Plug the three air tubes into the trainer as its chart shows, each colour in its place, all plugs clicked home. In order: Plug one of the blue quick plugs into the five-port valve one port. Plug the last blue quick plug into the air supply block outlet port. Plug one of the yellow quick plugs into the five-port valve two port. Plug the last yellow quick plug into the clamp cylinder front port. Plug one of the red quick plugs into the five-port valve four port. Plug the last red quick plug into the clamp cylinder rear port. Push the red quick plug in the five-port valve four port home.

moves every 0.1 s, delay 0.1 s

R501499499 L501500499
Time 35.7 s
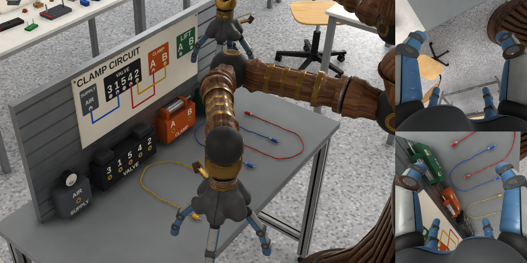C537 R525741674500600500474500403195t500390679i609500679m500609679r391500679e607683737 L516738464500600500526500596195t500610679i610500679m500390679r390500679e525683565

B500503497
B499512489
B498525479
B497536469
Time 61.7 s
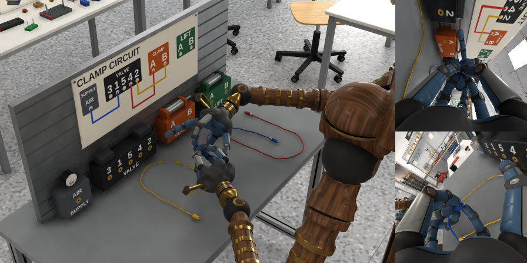C537 R499785606441526424516596521013t500483662i615500677m501516662r385500677e645765650 L505785601462495593431435468000t500507678i508499681m502487679r489501679e548781433

Ri520500489r480500489 Lt500487492i475501484m498522486r522499486
Ri519500488r481500488
R503498502t500499501i514500490r487500490
R511495512i509500492r491500493e506495506
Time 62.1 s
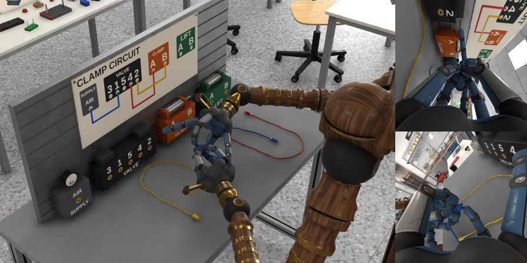C537 R499785606441526424516596521023t500479662i638500664m501521662r361500664e645765650 L505785601462495593431435468000t500506678i508499681m502487679r489501679e548781433

R520491524i505500495r496500496e514493509
R528487535500500499500i503500497r495500496e520492511
R531485539503499497500r495500496e521487516 L500499499499499501500
R525487530511499492500e513476523 L493500496494498506500
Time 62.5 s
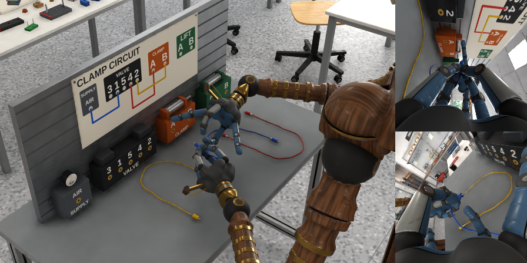C537 R509781618440528425517596522024t500478663i645500658m501521662r356500660e652763653 L505785601462495592431435468000t500506678i508499681m502487679r489501679e548781433

R515490516519499485500r499500499e500463530 L485501492488498512500
R506493504523499482500r499500499 L478502488484497515500e448466494
R501495497524499481500 L475502487481496517500e446461497
R501496496524500482500 L474502487479496519500e441454502
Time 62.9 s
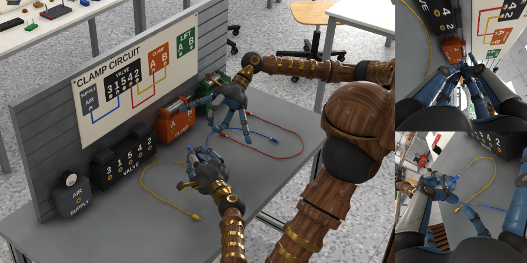C537 R515779625451559436536580547024t500478663i646500657m501522662r355500659e655748666 L498786597458505591446418480000t500506678i508499681m502487679r489501679e531771430

R501496496524500482500 L474502488479496520500
R502497496524500481500 L475502488479496520500
R501497495524500481500 L475502487478495519500t500486491i472501482m498525484r524499484
R500497495524499482500 L474502487478495519500t500484489i469501479m498528481r527499481
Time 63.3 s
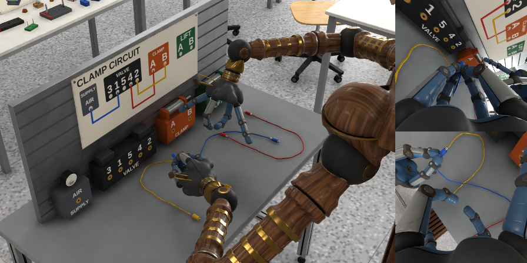C537 R516779624472589464555546570024t500478663i646500657m501522662r355500659e639721676 L486788592449520584474404507000t500506678i508498681m502487679r489501679e508751432

R500497495523499482500e439449489 L474503488479496519500t500482488i467501476m498530479r530499479
R501498496520500484500 L475503488479496520500
R501498497516500488500 L475503488479495520500r529498479
R502499498510500493500 L475503489479495519500
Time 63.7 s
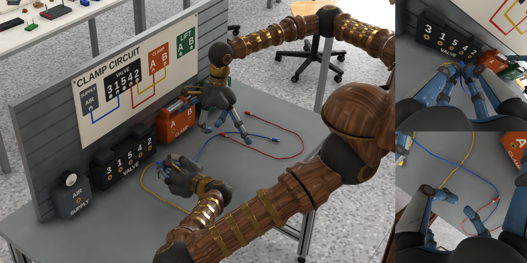C537 R516779624496600494561507579024t500478663i646500657m501522662r355500659e616700673 L473790586437528573502407537000t500506677i508498681m502487679r490502679e493733440

L476504490479495519500
L476509492480495518500
L476516495483496516500
L480523500489497510500
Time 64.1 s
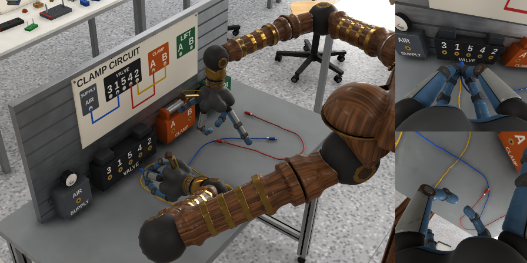C537 R516778624500600500562500579024t500478663i646500657m501522662r355500659e609696671 L461793582425529560523426563000t500505677i508498681m502487679r490502679e485723451

L486526505t500484490i469502479m498528482r526498482e503516516
L494517504t500483489i468503478m498529481r528498481
L499505501t500483488i467502476m499530479r529497479
hold
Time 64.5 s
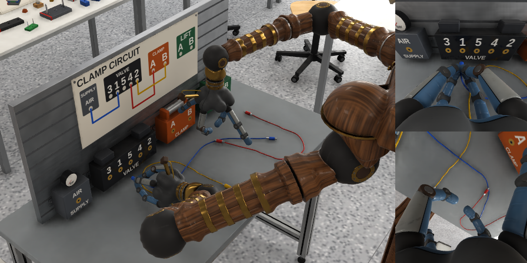C537 R516779623500600500562500579024t500478663i646500657m501522662r355500659e609696671 L455802583422528556525432569000t500505677i507497681m501488679r490502679e485727458

hold
hold
hold
hold
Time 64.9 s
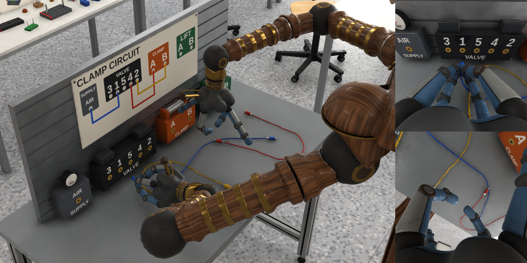C537 R516779624500600500562500579024t500478663i646500657m501522662r355500659e609696671 L455802583422528556525432569000t500505677i507497681m501488679r490503679e485727458

R501499501 L502499501
Li468503477
Lt500487492i473503482m499524484r524497484
Lt500491495i479503487m499519489r518497489
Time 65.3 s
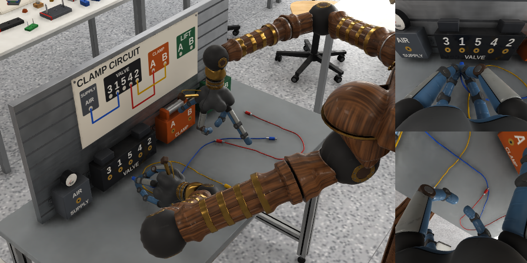C537 R516779624500600500562500579024t500478663i646500657m501522662r355500659e609696671 L456802583422528556525432569000t500505677i507497681m501488679r490503679e485727458

Lt500495497i485503491m499513493r513497493
Lt500498499i490503495m499508496r509497496
Lt500497498i488503493m499510494r510497494
Lt500495497i486503492m500511493r512497493
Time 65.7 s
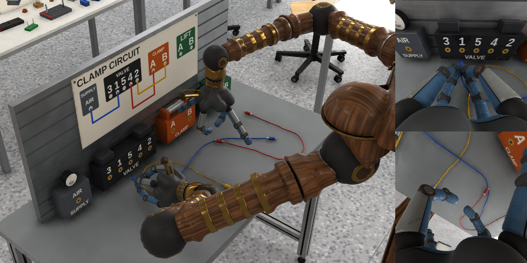C537 R516779624500600500562500579024t500478663i646500657m501522662r355500659e609696671 L455802583422528556525432569000t500506678i509497682m500487680r487503680e485727458

Lt500494497i484503491m500513493r514497492
Lt500493496i482503490m501514492r516497491
R503500501500497500500 L498499502501502502500t500492496i481503489m501515492r516497491
R507501504500490500500 L492499506503505504500m501516491r517497490
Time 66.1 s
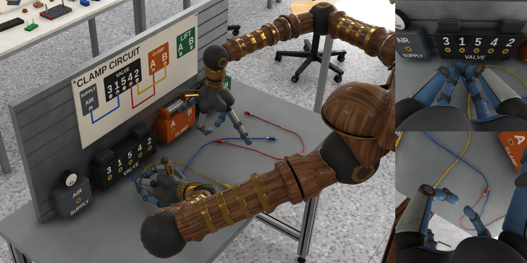C537 R516779624500600500561500579024t500478663i646500657m501522662r355500659e609696671 L455802583423528557526432568000t500506678i510497682m499487679r487503680e485727458

R509502506500485500500 L488499509504507505500
R510502507500483500500 L486498510504508505500t500494496i482503490m501514492r515497491
R511503507500482500500e507498504 L488498509504507505500t500495497i485503492m501511494r513497493
R511503507500482500500 L491499506502504503500t500494497i483503491m501513493r515497492
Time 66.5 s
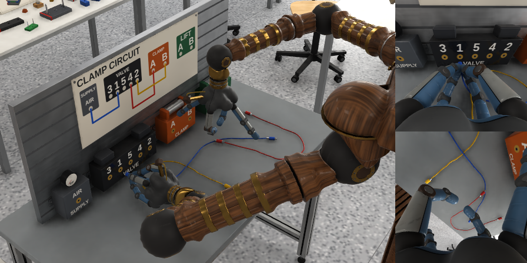C537 R520780627500600500541500591024t500478663i646500657m501522662r355500659e612697672 L449801588427519566537430561000t500506678i510497682m499487680r486503680e485727458

R511502507500482500500 L494499505t500493496i482503490m501514492r516497491
R511502507500482500500 L494498505500501500500t500492495i481503489m501515491r517497490
R511503507500482500500 L495499505i480503488m501516491r519497490
R510503506500482500500e507499503 L496498505t500491495i478503488m501518490r520497489
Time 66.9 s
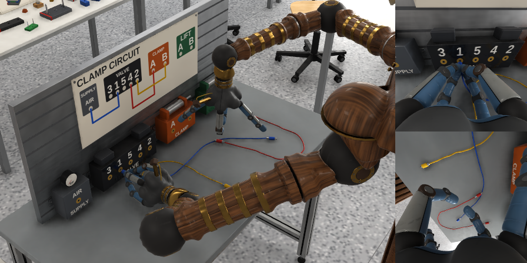C537 R524781630500600500514500599024t500478663i646500657m501522662r355500659e617696674 L446801590428517568540430559000t500506678i510497682m499487680r486503680e485727459

R510503507500482500500e507498503 L496498504t500490494i477503486m501519489r521497488
R511503508500483500500e507499503 L494499504i476503486m501520488r522497487
R511504507499483500500 L493499505t500489493i475503484m501520487r522497486
R510503507499482500500 L492498506t500488492i474503483m501522486
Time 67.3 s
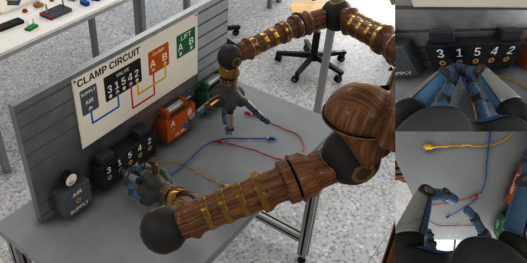C537 R528783633500600500486500599024t500478663i646500657m501522662r355500659e621695676 L445802591429517568540430559000t500506678i509497682m499487679r489504679e484727460

R510503507500482500500 L491498506i473503482r523496485
R510503507500482500500 Lt500487492i472503482m501524486r523496485
R510503507500482500500e508497503 L496499502t500486492i471503481m501524485r524495485
R510503508500483500500 L499499501t500485491i469503480m501525484r525495484
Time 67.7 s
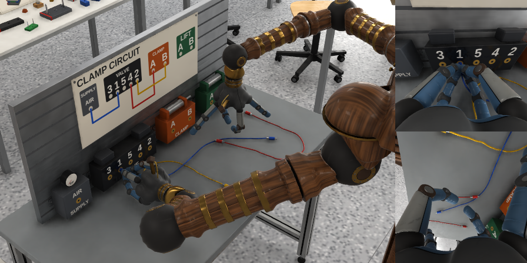C537 R533784636500600499459501591024t500478663i646500657m501522662r355500659e626696678 L444801592429517568540430559000t500506677i509497682m499487679r490505678e484726461

R510503507500483500500 L501499499t500485490i468503479m501527483r526495483
R510504507500482500500 L504499497t500484490i467504478m501528482r527495482
R511503507500482500500 L505499497t500483489i466503477m501529481r528495481
R511502506500482500500e506497502 Lt500485490i469504479m501527482r526495482
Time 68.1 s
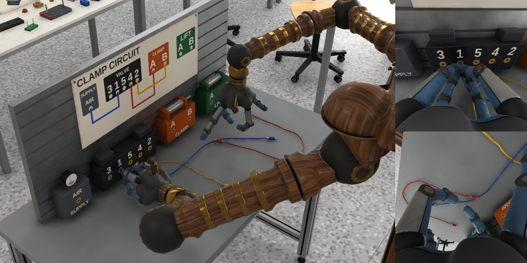C537 R537786640500600499433500574024t500478663i646500657m501522662r355500659e632695680 L444801591429517568540430559000t500505677i509496682m499487679r489504679e484726461

R511502506500482500500 Lt500489493i474504484m501521487r521496486
R511502507500483500500 Lt500493496i480504489m502516491r516496491
R511502507500483500500 Lt500497498i487504493m502510495r511496494
R511503507500482500500 Li487504493m502509495r511496494
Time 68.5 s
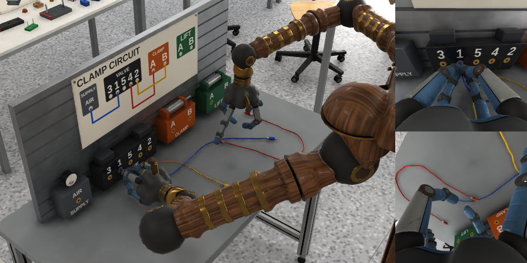C537 R541788643500600499415500552024t500478663i646500657m501522662r355500659e636694681 L445801591429517568540430559000t500506678i510496682m498487680r488504680e484727460

R511503507501482500500e507497502 Lt500497498
R510503506500482500500e504497501
R510502506500482500500e505499501
R511503507500483500500e506500501
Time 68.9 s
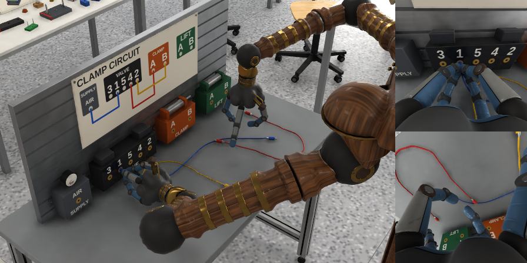C537 R545789646500600500404500526024t500478663i646500657m501522662r355500659e640693682 L445801591429517568540430559000t500506678i510497682m498487680r486504681e484727460

R511503507500483500500
R511503506500482500500
R510502506500482500500
R510502506500482500500
